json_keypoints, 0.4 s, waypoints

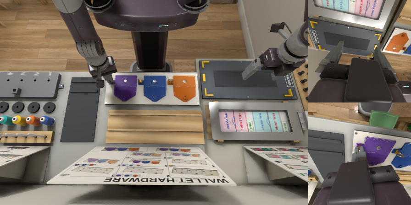R 332 -161 51, 0 0 -100, -32 95 0, 3. L 378 412 177, 0 0 -100, 0 -100 0, 94. Base. Camera 654 41 682, -32 -1 -95, -1 100 0
{"right": {"points": [332.9, -161.0, 171.1, 336.1, -171.5, 51.1, 328.8, -150.0, 51.1]}, "left": {"points": [378.7, 411.8, 297.2, 378.5, 354.6, 177.3, 378.5, 468.6, 177.1]}, "base": [0.0, 0.0, 0.000]}

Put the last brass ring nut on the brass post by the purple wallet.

{"right": {"points": [332.4, -160.2, 170.2, 340.9, -184.6, 50.2, 324.0, -135.7, 50.3]}, "left": {"points": [378.5, 411.7, 297.2, 378.3, 354.6, 177.3, 378.3, 468.6, 177.2]}, "base": [0.1, 0.2, 0.000]}
